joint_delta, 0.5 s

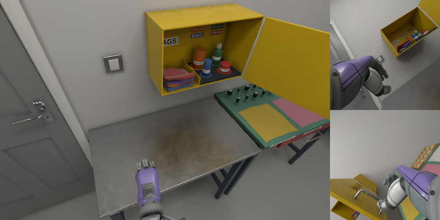R joints 30 63 64 59 110 -86 28, 379 -630 400, 57 82 0, 82 -57 0, 47, tips 15 16 124, 21 78 126, 4 78 126, -13 79 122. L joints 81 84 -69 133 -10 -39 93, 534 255 252, 70 -12 -71, -70 12 -71, 22, tips 15 -28 124, 21 -65 125, 4 -66 125, -12 -66 122. Torso joints 425. Base. Camera 258 321 824, 65 -28 -70, -37 -93 2

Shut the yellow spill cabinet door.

R531505444494520504493499t500500500r500500500 L501499500500501499499501i500500500m500500500r500500500 B500500500
